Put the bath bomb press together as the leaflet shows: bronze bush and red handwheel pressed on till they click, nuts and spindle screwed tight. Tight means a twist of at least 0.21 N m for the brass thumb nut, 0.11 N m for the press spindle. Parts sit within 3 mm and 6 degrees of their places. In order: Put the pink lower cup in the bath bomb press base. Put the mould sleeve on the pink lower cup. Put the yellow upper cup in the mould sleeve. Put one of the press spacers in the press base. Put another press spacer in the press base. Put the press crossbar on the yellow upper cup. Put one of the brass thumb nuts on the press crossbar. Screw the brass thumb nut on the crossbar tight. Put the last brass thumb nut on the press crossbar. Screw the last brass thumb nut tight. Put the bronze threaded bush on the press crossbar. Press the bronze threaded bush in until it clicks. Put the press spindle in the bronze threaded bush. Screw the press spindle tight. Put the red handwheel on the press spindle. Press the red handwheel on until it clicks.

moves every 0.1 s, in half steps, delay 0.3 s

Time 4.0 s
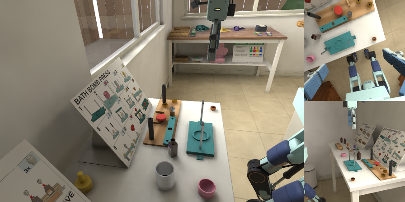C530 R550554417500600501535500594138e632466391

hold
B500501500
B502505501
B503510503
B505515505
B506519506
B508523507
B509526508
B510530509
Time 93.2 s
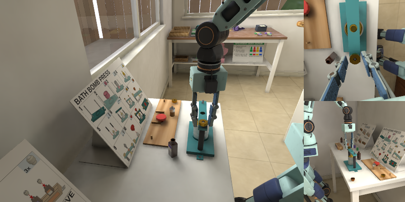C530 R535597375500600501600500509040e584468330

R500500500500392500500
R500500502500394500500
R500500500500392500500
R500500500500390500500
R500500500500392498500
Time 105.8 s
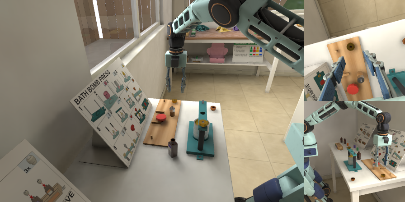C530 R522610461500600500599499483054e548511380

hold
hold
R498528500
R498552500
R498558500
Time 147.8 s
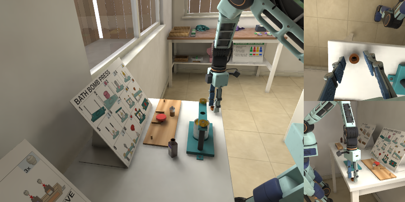C530 R567627445501600500513500401052e556500379

hold
hold
hold
hold
R497468495500498500500
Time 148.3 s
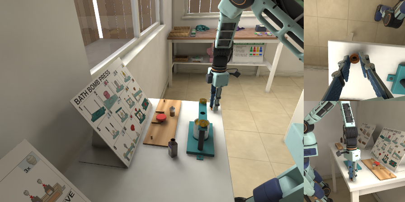C530 R567627445500600501513501401026e556499379

R493436487500490500500
R485416471500458498500
R477412454500424498500
R473412447500410498500e541434432
R472414443498406499500
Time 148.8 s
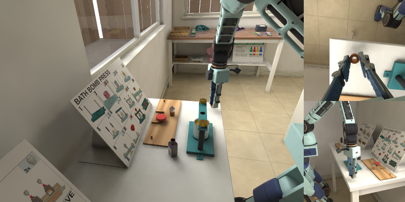C530 R567620444500600501516501401025e557495375

R472420445498404499500
R475426448498406499500
R471434441498422499500
R468444436498438499500
R469466440498430499500
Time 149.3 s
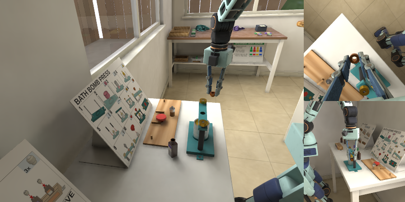C530 R559597430500600502582501443025e570478357

R476488450498412499500
R474498453498404499500
R473498447498404500500
R472498443498402500500
R472500445498402500500
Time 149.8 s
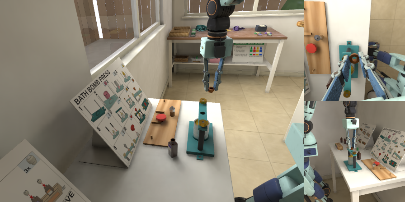C530 R551585415501600501599499515025e583470346

R472502445500410500500
R475506446500424498500
R480516460498444500500
R486528475498466500500
R493522489498486500500
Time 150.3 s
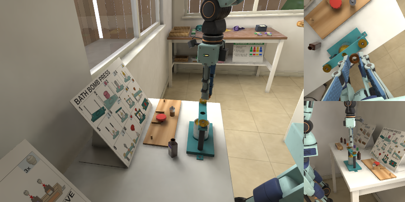C530 R544585400501600501550499587025e590467342

R499508496500496500500
hold
hold
R498520500
R496538499
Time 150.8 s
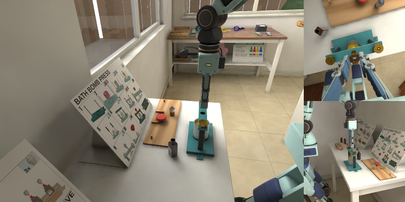C530 R540589394501600501522499597025e588468342

R496536499
R498522500
R500518500
R500520500
R500520500
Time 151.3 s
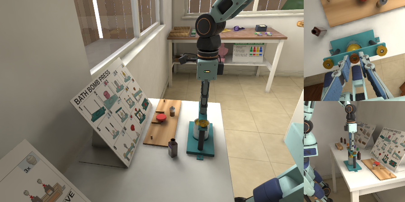C530 R540595394501600501523499597025e584469343

R500526500
R500528500
hold
hold
R500510500
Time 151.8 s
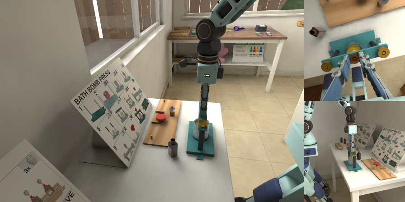C530 R540598394500600501523499597025e582470344

R500496500
R500494500
hold
hold
R500492500
R500488500
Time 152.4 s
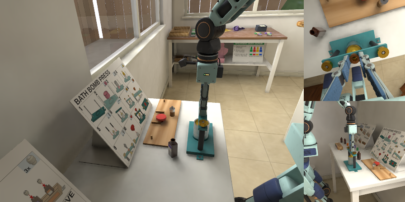C530 R540597394501600501523499597025e583470344

R500498500
R500510500
R500510500
R500504500
hold
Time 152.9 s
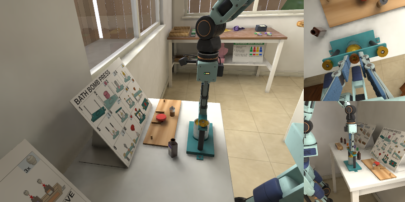C530 R540596394501600501523499597025e584469343

hold
R500500500500500500511
hold
hold
hold
R500498500
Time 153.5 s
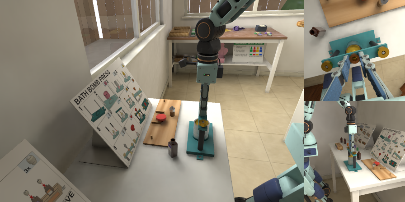C530 R540597394501600501523499597030e583469344

R500488500
R502478500
R502482500
hold
hold
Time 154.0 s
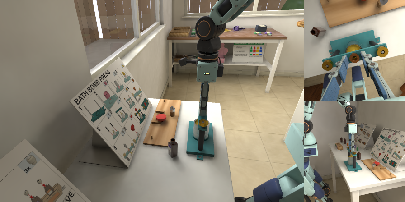C530 R540595394501600501523499597036e584469344

R500502502500500500476
hold
R500500500
hold
hold
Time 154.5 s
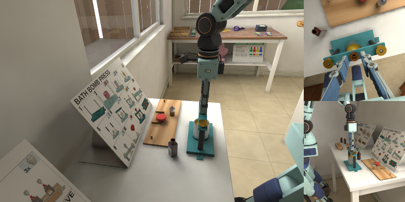C530 R540594394501600501523499597030e585469343

hold
R500502500
R500510500
R500516500
R500518500
R500516500
R500524500
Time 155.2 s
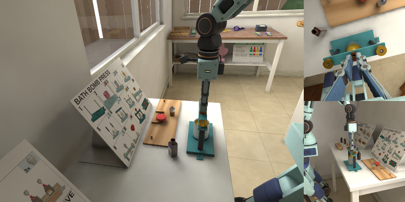C530 R540595394501600501523499597012e585469343

R500530500
hold
hold
R500510500
R500496500500500500525
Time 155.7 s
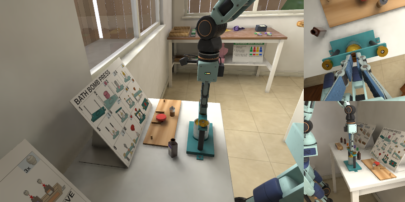C530 R540596394500600501523499597012e584469344

R500492500
hold
hold
hold
hold
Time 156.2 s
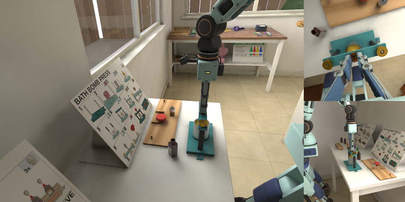C530 R540595394500600500523500597023e585469343

hold
R500508500
R500516500500500500463
R500514500
hold
hold
